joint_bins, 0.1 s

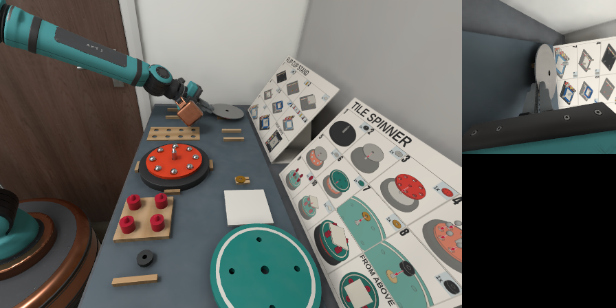R joints -1 4 112 -58 12 154, 854 -19 48, 83 -15 -53, 52 -10 85, 4. Base. Camera 526 -763 422, 41 69 -59, 88 -46 7

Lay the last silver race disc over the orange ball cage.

128 128 128 128 128 128 0 128 128 128
